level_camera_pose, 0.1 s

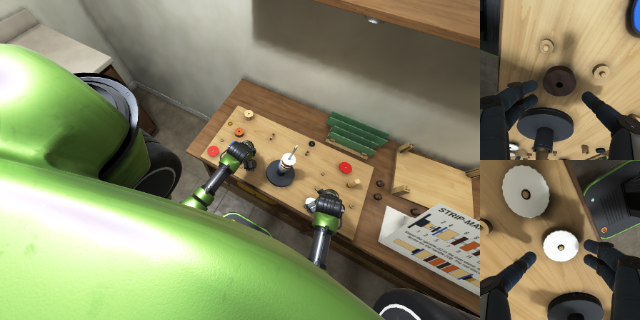R 355 855 157, -5 100 7, -81 0 -58, 66, tips 0 -43 145, 12 41 147, -12 41 147. L 63 854 370, 26 96 -5, 18 0 98, 62, tips 0 40 145, 12 -39 146, -12 -39 147. Base. Camera 911, 0 91 40, 100 0 0
R589714289495600507419500442066t500500500i500500500m500500500 L516713343526596495518500598062t500500500i500500500m500500500 B500500500

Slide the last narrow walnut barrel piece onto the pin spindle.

R589714289495600507419500442067 L516718343526597496517500599062t500499500i500499500
